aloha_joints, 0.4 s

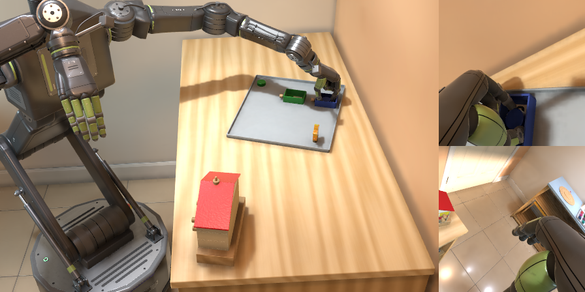R joints 123 38 -88 104 -96 102 -99, 473 -160 360, -1 0 -100, 94 -34 -1, 96, tips 15 -12 123, 21 106 124, 4 106 125, -13 107 122, -28 104 102. L joints 63 68 -70 57 53 -58 60, 507 674 24, 1 0 -100, -49 -87 0, 14, tips 15 -26 124, 15 -67 125, 7 -45 63, -11 -42 56, -22 -42 51. Torso joints 328. Base. Camera 1353 -618 1000, -58 54 -61, 71 71 -4
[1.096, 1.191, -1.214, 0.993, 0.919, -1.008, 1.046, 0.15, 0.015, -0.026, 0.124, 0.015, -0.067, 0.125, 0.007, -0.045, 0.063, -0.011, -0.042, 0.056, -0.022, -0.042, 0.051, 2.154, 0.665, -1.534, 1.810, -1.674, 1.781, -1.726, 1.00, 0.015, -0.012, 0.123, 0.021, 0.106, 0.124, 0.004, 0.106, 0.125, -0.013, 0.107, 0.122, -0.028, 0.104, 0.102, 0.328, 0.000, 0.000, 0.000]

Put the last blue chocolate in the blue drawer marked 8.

[1.097, 1.190, -1.213, 0.992, 0.918, -1.008, 1.047, 0.21, 0.015, -0.022, 0.124, 0.015, -0.070, 0.125, 0.007, -0.045, 0.063, -0.010, -0.042, 0.056, -0.021, -0.041, 0.052, 2.154, 0.665, -1.534, 1.810, -1.674, 1.781, -1.727, 1.00, 0.015, -0.012, 0.123, 0.021, 0.106, 0.124, 0.004, 0.106, 0.125, -0.013, 0.107, 0.122, -0.028, 0.104, 0.102, 0.328, 0.000, 0.000, 0.000]
